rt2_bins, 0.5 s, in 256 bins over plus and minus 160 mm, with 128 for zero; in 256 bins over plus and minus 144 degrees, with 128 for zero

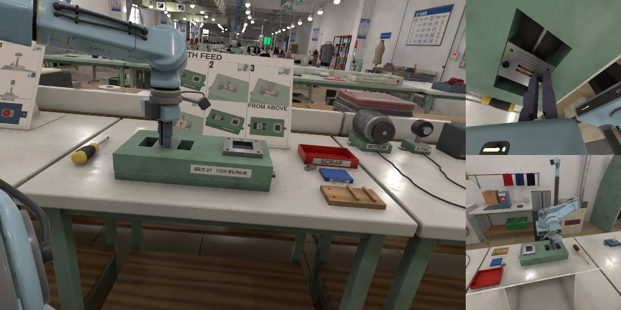R 562 -23 77, 0 0 -100, -71 -71 0, 8. Base. Camera -56 -173 298, 93 -1 -36, 3 -100 8

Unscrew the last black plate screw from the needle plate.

0 131 128 128 128 128 184 254 128 128 128
